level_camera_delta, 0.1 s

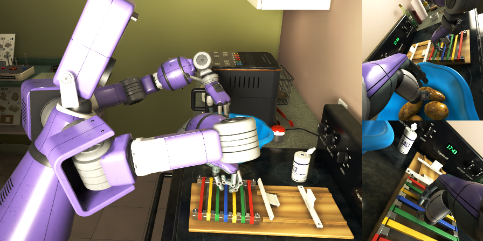R 143 650 912, 5 100 -5, 98 -6 -20, 13, tips 15 33 123, 23 60 124, 6 62 124, -10 41 64. L 128 522 1154, 0 100 0, -57 0 82, 17, tips 15 -31 125, 24 -63 126, 6 -63 126, -10 -40 66. Base. Camera 693, 0 41 91, 100 0 0

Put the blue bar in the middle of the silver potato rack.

R500499500500500500511t501494501i501505501m500505502r500500501 L500500500500500500501t500500500i500500500m500500500r500500500 B500500500
